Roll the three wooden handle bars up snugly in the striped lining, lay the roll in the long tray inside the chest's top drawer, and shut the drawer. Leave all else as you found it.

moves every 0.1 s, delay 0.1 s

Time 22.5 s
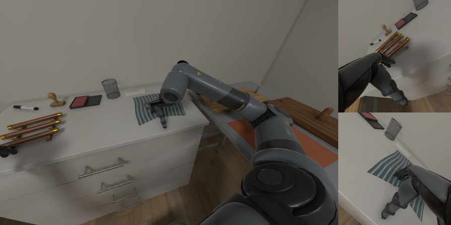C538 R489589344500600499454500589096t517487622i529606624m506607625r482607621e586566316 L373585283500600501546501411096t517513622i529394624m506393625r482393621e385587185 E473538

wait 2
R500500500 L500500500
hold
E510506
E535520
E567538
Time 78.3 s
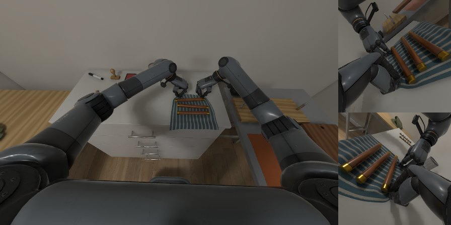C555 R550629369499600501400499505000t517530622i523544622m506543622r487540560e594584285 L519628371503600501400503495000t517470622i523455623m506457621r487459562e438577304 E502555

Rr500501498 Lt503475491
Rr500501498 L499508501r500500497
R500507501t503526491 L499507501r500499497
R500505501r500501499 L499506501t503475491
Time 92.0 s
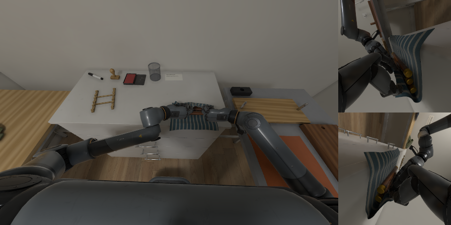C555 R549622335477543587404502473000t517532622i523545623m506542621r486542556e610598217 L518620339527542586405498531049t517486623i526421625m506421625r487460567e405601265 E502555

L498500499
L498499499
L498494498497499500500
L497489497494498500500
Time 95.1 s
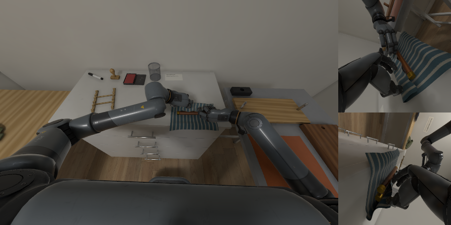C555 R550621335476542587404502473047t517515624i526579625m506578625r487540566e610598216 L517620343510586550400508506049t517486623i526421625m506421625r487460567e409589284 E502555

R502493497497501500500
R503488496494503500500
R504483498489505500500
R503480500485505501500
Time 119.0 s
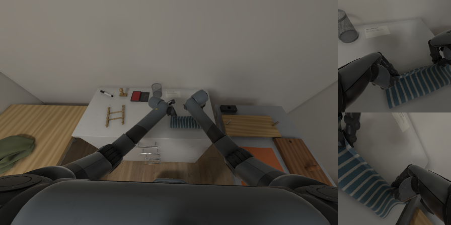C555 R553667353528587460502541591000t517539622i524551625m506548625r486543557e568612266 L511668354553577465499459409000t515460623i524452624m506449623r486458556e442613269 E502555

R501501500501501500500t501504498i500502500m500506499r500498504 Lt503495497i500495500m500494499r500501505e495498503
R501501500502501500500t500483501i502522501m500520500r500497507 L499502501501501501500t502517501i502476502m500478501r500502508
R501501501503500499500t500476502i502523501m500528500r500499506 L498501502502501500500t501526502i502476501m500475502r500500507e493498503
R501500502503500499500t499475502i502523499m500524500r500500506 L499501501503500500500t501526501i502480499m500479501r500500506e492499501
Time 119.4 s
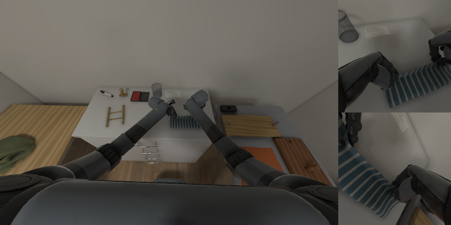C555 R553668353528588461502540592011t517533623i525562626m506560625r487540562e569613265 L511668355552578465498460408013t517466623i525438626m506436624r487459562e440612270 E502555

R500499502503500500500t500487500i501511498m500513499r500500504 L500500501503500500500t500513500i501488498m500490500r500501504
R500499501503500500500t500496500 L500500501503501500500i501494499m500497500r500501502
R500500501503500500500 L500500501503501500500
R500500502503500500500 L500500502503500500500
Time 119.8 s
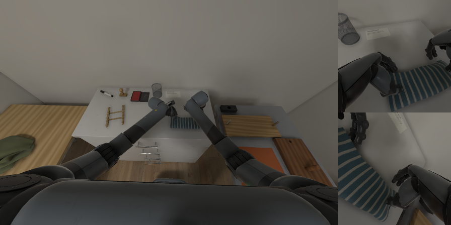C555 R553667354528589465502535593046t517515624i526578624m506578624r487540566e569613264 L510668355552579468498464407047t517485624i526422624m506422625r487460567e439612270 E502555

R500499502503500500500 L500500502503500500500t500499500
R500499502504500500500 L500499502503500500500
R500498502505500500500m500499500 L500498502504500500500
R500496502505500499500 L500497502505500500500
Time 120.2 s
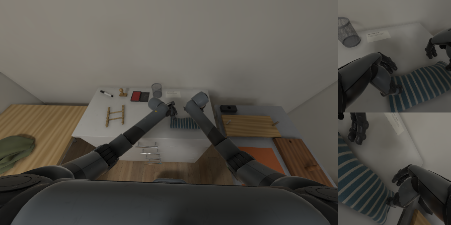C555 R553667355528591470502530595046t517515624i526578624m506579624r487540567e570614262 L510668357552581472498468405046t517484624i526422624m506422625r487460567e438613269 E502555

R500494502506500499500 L500495502506500500500
R501493502507500501500 L500492502507500501500
R503490501507500502500 L498489502508501503500
R506486499508500504500 L495486499509501506500
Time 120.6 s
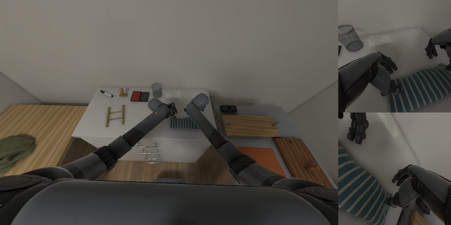C555 R554664357528594479503521598046t517515624i526578624m506578624r487540567e572615259 L510665358550584480498478402046t517484624i526422624m506422625r487460567e437614267 E502555

R509483496510500505500 L493482497510501510500
R511480495510501506500 L492479496510501512500
R511480494510501506500 L493480495510501512500
R509484495508501505500 L493484497508501511500
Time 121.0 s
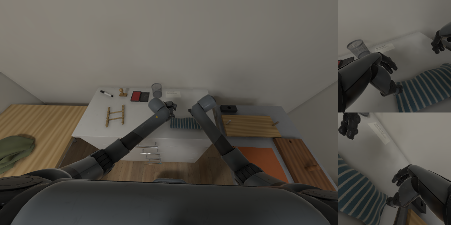C555 R557657356520598493502507600046t517515624i526578624m506578624r487540567e577617250 L506658357537593492499492400046t517484624i526422624m506422625r487460567e434615264 E502555

R506490497505500504500 L495489498505501508500
R504494499503500502500 L498494499503501504500
L499498500
hold
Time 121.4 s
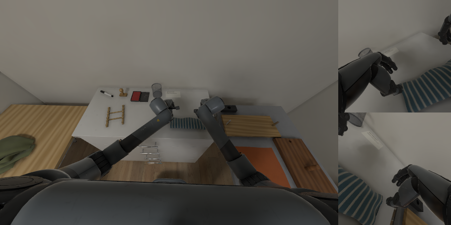C555 R559652355515599500502499600046t517515624i526578624m506578624r487540567e578617246 L504654356527596499498500400046t517484624i526422624m506422625r487460567e433615263 E502555

hold
hold
R499496506500500501500t500494499i501506500m500506500 L496499499503500501500t500495500i500504500m500505500
R498490514500499502500t500489499i501511500m500512500 L490499498506499501500
R497481525500499502500t500484500i501516501m500516501 L482500497509498502500t500495500i500505500m500505500
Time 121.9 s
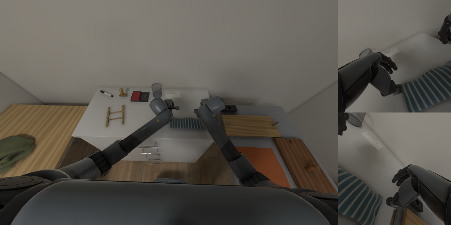C555 R559651357514599500502499600052t517513624i527581624m506581624r487540567e578617249 L503653356526597502498503400042t517482624i526424624m506424625r487460567e431615261 E502555

R496473534500499503500t500486501i501515500m500517500 L475499496513497503500t500498500i500501500m500501500
R495469539500499504500t500487500i501509500m500512500 L470499495515497504500t500492499i500503500m500504499r500500498
R495467541500499504500i501507500 L469499494517497504500t500499500i500500501m500501500r500501500
R495466542500498503500 L469499494517496504500t500495499i500503500m500504499r500500499e485502468
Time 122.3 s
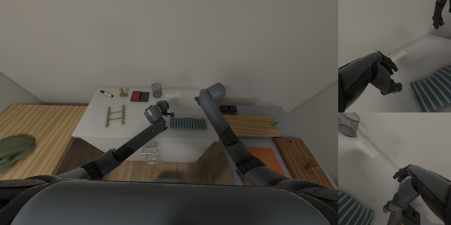C555 R557640372510600500501500600088t517495624i528598625m506600625r487540567e575611266 L492653355521595522501522403032t517476623i526427624m506428624r487460566e424617249 E502555

R495467541500498504500m500501500 L469500494517496504500t500503500i500501500m500499500r500500501
R495467541501498504500 L469500495517496505500
R496467541501499504500 L468500495518496505500i500499500
R496468540501499503500 L468500494518497504500
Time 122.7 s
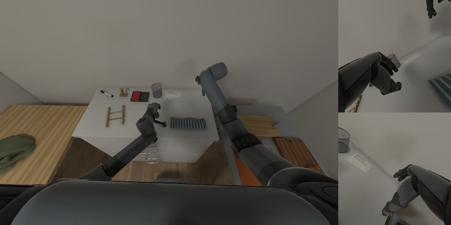C555 R555625390504600500497500600092t517492623i529601625m506601625r487540567e571598284 L478652353512588547504547412033t517477623i526429625m506428624r487460566e421618235 E502555

R496471537501499503500 L469500494517497504500e497499472
R497478527501499502500 L469501494517496504500e490496482
R499486517501499502500 L469502494517497504500
R500494508 L470502495516497504500
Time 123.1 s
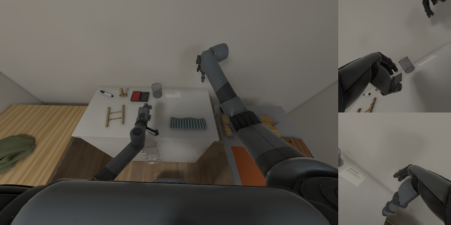C555 R553614404500600500496500600092t517492623i529601625m506601625r487540567e568586295 L464651351503573568504568427034t517478623i526428625m506428624r487460567e416616226 E502555

L473501496515497504500
L481501497511498503500
L488500498507499501500
L494500499504500500500
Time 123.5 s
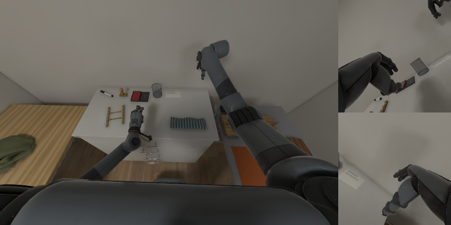C555 R553613406499600500495500600092t517492623i529601625m506601625r487540567e567585295 L453651350497559581503581441034t517478623i526428625m506428624r487460567e409612228 E502555

hold
R500500500
hold
hold
B493500499
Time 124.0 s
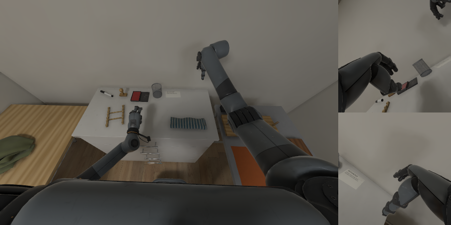C555 R553614406499600500495500600092t517492623i529601625m506601625r487540567e567585295 L452651350497557582503582443034t517478623i526428625m506428624r487460567e408612229 E502555

B481500497
B467500496
B456500497
B447500496
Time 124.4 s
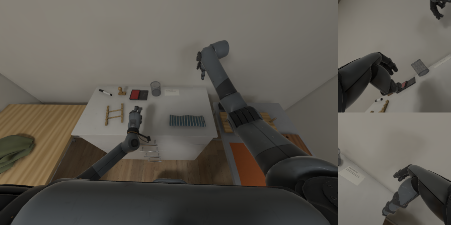C555 R553615405499600500495500600092t517492623i529601625m506601625r487540567e567585290 L452651349497558582503582442034t517478623i526428625m506428624r487460567e408611224 E502555

B441500494
B438500492
L500500501 B440500491
B444500491
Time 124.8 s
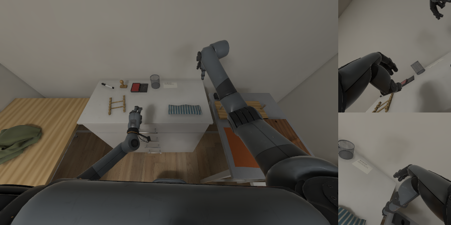C555 R553613406499600500495500600092t517492623i529601625m506601625r487540567e568585292 L452651350497557582503582443034t517478623i526428625m506428624r487460567e408612226 E502555

B451500492
B461500493
B474500495
B487500498
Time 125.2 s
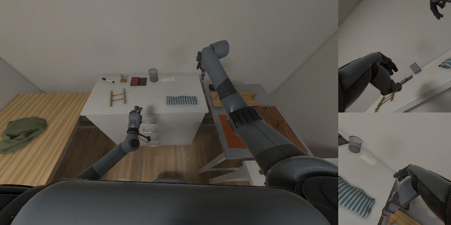C554 R553613406499600501495499600092t517492623i529601625m506601625r487540567e567585296 L452650351497557582503582443034t517478623i526428625m506428624r487460567e408612229 E502555

hold
hold
hold
hold
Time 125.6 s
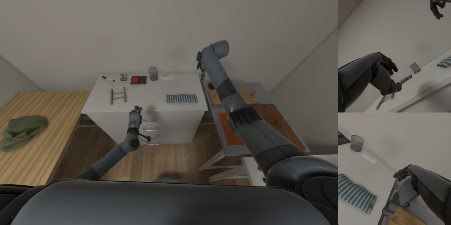C555 R553614405499600500496500600092t517492623i529601625m506601625r487540567e567585294 L452651350497557582503582443034t517478623i526428625m506428624r487460567e408611228 E502555

hold
hold
hold
hold
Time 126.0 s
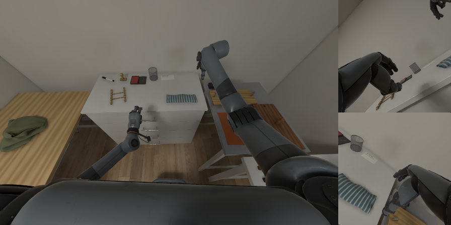C555 R553613406499600500495499600092t517492623i529601625m506601625r487540567e567585296 L452651350497557582503582443034t517478623i526428625m506428624r487460567e408612229 E502555

L500501501
R500503499e500504500 L500503499e500504500
R500509499e500510500 L500509499e500510500
R500515500e500516500 L500515499e500516500
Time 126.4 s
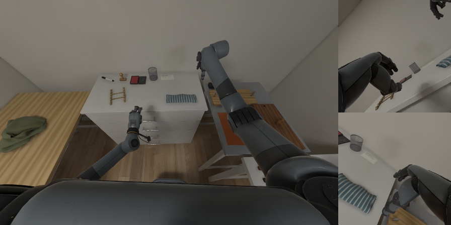C555 R553614406499600500495500600092t517492623i529601625m506601625r487540567e567586295 L452651350497557582503582443034t517478623i526428625m506428624r487460567e408612229 E502555

R500520501e500520500 L500520501e500520500
R500525501e500522499 L500525501e501522501
R500526500e500523499 L500526500e501521502
R500524499e500522499 L500524499e500520502
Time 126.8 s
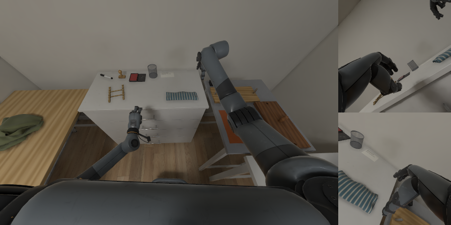C555 R553615406499600500495500600092t517492623i529601625m506601625r487540567e567587295 L452652350497557582503582443034t517478623i526428625m506428624r487460567e408613229 E502555

R500521499e500521500 L500521500e500520501
R500518500e500520500 L500518500e500520499
R500518500e500520500 L500519500e500520499
R500520500e500520500 L500520500e500520500
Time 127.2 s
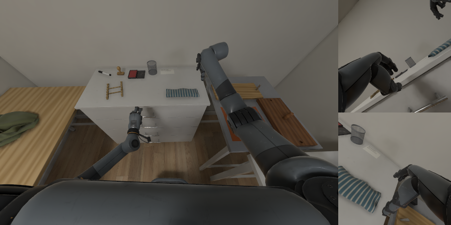C555 R553615406499600500495500600092t517492623i529601625m506601625r487540567e567587295 L452652350497557582503582443034t517478623i526428625m506428624r487460567e408613229 E502555

R500521500e500520500 L500521500e500520500
R500519500e500520500 L500519500e500520500
R500519500e500520500 L500519500e500520500
R500519500e500520500 L500519500e500520500
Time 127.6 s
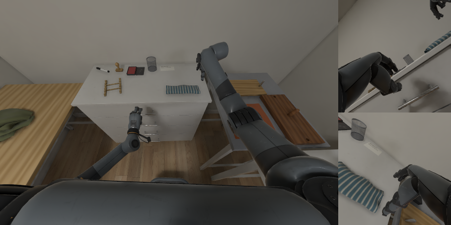C555 R553615406499600500495500600092t517492623i529601625m506601625r487540567e567587295 L452652350497557582503582443034t517478623i526428625m506428624r487460567e408613229 E502555

R500520500e500520500 L500520499e500520500
R500519500e500520500 L500519500e500520500
R500520499e500520500 L500520500e500520500
R500519500e500520500 L500519500e500520500
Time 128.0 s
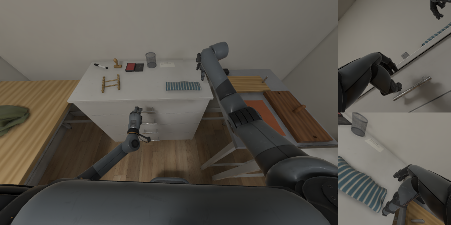C555 R553615406499600500495500600092t517492623i529601625m506601625r487540567e567587295 L452652350497557582503582443034t517478623i526428625m506428624r487460567e408613229 E502555

R500516500e500519501 L500516500e500520498
R500510500e500515501 L500510500e499516497
L500505499e499508498
L500501499
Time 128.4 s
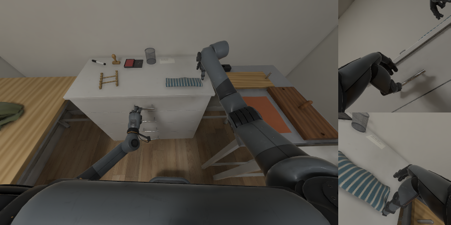C555 R553613406499600500495500600092t517492623i529601625m506601625r487540567e567585295 L452651350497557582503582443034t517478623i526428625m506428624r487460567e408612228 E502555

hold
hold
hold
L500502505t500499500i500501500
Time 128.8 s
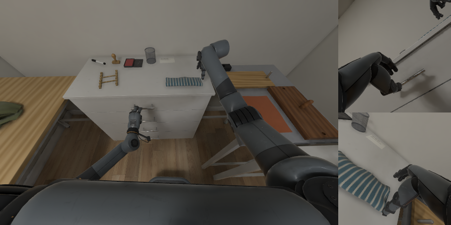C555 R553613406499600500495500600092t517492623i529601625m506601625r487540567e567585295 L452651350497557582503582443034t517478623i526428625m506428624r487460567e408612229 E502555

L500504511t500495500i500503500m500502500r500500499
L500508518t500499500i500501500m500500501r500500501
R500501500 L500511524t500495500i500503500m500502500r500500499
L499513526t500502500i500499500m500500501r500500501
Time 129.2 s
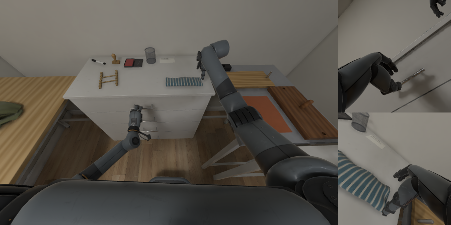C555 R553613406499600500495500600092t517492623i529601625m506601625r487540567e567585295 L452653356497557582503582443030t517476623i526430625m506429625r487460567e410613236 E502555

L500514525499500501500m500501500
L500513520m500499500
L499510514t500498501i500503500m500504500
L500506507t500496501i500505500m500506500
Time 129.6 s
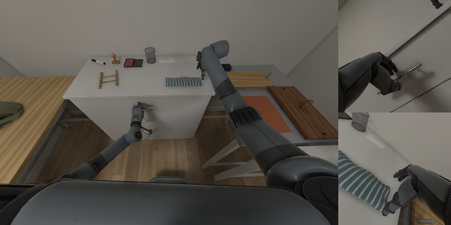C555 R553613406499600500495500600092t517492623i529601625m506601625r487540567e567585295 L452659366496557582502582443032t517477623i526429625m506429625r487460567e413613245 E502555

L500502502t500496500i500505500
Lt500494500i500505500m500506500
L500500500t500494500i500505500m500506500
Li499505500m500506500
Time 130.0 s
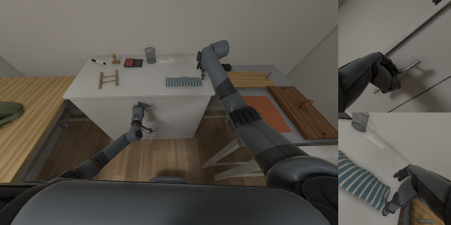C555 R553613406499600500495500600092t517492623i529601625m506601625r487540567e567585295 L452660367496558582502582443019t517471624i525435625m506437625r487460567e414613246 E502555

Lt500495500i499505500m500506500
Lt500495500i499506500m500506500
Lt500494500i499506500m500506500
Lt500500499i499506499m500506499
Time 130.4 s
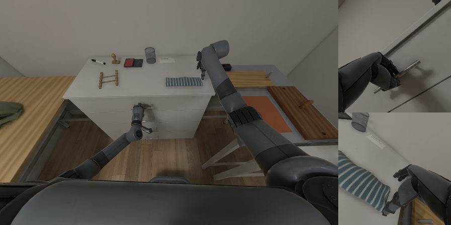C555 R553613406499600500495500600092t517492623i529601625m506601625r487540567e567585295 L452660367496558582502582442008t517467624i525442625m506444625r487460567e414613246 E502555

Li499506499m500501499
Lt501487496i500505498m500505497r500500498
Lt502475492i499508497m500509495r500500497
Lt504468487i499511495m500513493
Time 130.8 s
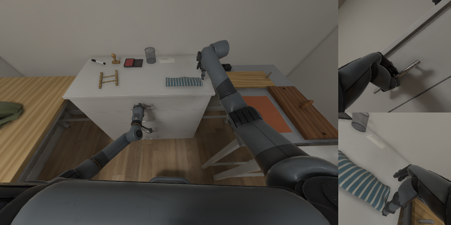C555 R553613406499600500495500600092t517492623i529601625m506601625r487540567e567585295 L452660367496558582502582442003t517466623i524446624m506446625r487460566e414613246 E502555

Li499512495m500513493r500500497
Lt504473488i499513494r500500497
L500496499m500513493r500500497
Lm500512493r500500497
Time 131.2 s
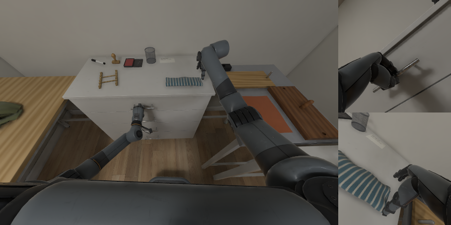C555 R553614405499600500495500600092t517492623i529601625m506601625r487540567e567585295 L452661367496558581502581442000t517461623i524447624m506448624r487460562e414613246 E502555

L500495496r500500497
R499499499 L499495492
L500494486r500499497
L500493478
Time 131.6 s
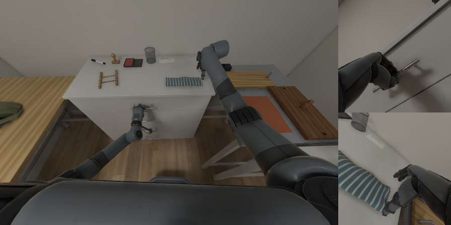C555 R553614405499600500495500600092t517492623i529601625m506601625r487540567e567585294 L451661366496558581502581442000t517461623i524446624m506448624r487460559e413613244 E502555

L500492467
L501491456r500499499
R499495494 L501491448
R499496496 L501491447502499499500e491494459
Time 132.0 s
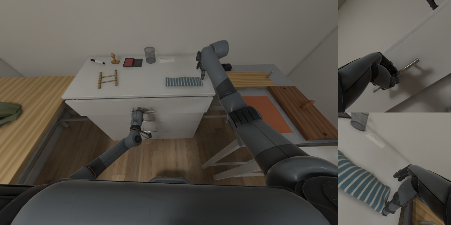C555 R553614405499600500495500600092t517492623i529601625m506601625r487540567e567585294 L452661353497559581502581441000t517462623i524446624m506448624r487458557e410612233 E502555

L501492448e492492459
R501499498 L501492449t503473488i499511496m500510494r500499500
L501492448
R502498497 L501492447
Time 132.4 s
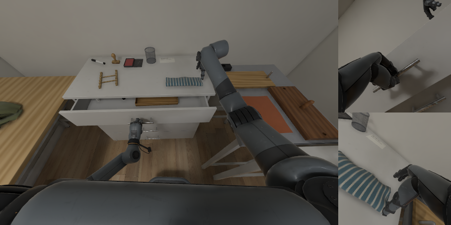C555 R552614405499600500495500600092t517492623i529601625m506601625r487540567e567585294 L453661332497558581503581442000t517462623i524447624m506449624r486457557e406609217 E502555

L501492446
L501492446
L501493446i499512494m500511493
L501493448e495482471
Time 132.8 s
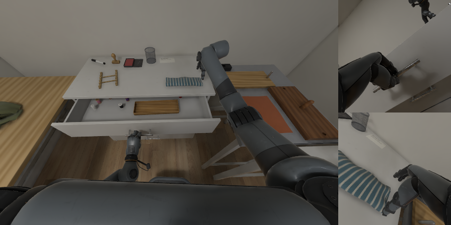C555 R553614405499600500495500600092t517492623i529601625m506601625r487540567e567585294 L454661310497558581502581442000t517463623i524447624m506449624r486457557e403602206 E502555

L501493451e497483473
L501493456
R500498498 L501493464
L501493472
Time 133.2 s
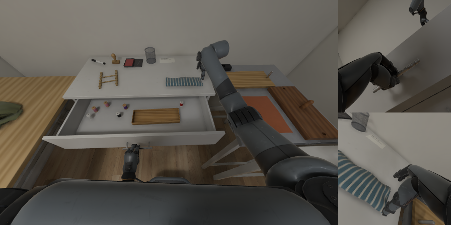C555 R553614405499600500495500600092t517492623i529601625m506601625r487540567e567585295 L455661292497558581502581442000t517463623i524448624m506449624r486457557e402597197 E502555

L501493480
L500493486
hold
L500493495
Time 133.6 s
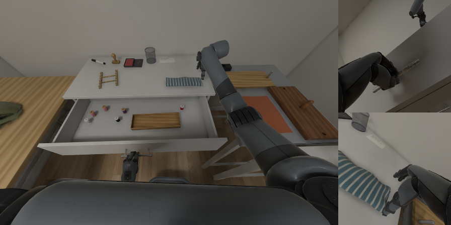C555 R553614405499600500495500600092t517492623i529601625m506601625r487540567e567585295 L455661285497558581502582442000t516463623i524448623m506449624r486457557e402595195 E502555

hold
hold
L500499499500500500500
hold
hold
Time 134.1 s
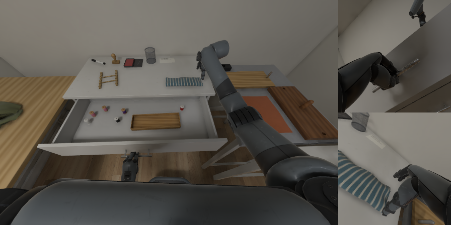C555 R553614406499600500495500600092t517492623i529601625m506601625r487540567e567585295 L455662286497558581502582442000t516461623i524448623m506450623r486457557e402596196 E502555

hold
L500500499
hold
L500498499
Li499511495m500509495
